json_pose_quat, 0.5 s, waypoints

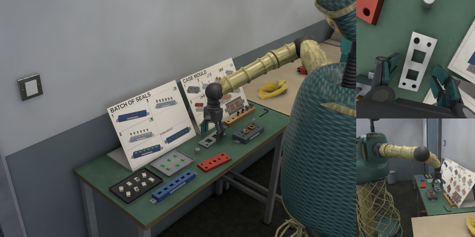R 558 -459 40, 0 0 -100, 93 -36 0, 80. Base. Camera 172 1103 1058, 29 -81 -50, -94 -34 0
{"arm": {"position": [0.558, -0.459, 0.040], "rotation": [0.001, -0.825, -0.565, 0.000], "gripper": 0.080}, "base": [0.000, 0.000, 0.000]}

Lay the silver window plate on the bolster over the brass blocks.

{"arm": {"position": [0.557, -0.460, 0.020], "rotation": [0.001, -0.825, -0.565, -0.001]}, "base": [0.000, 0.000, -0.001]}
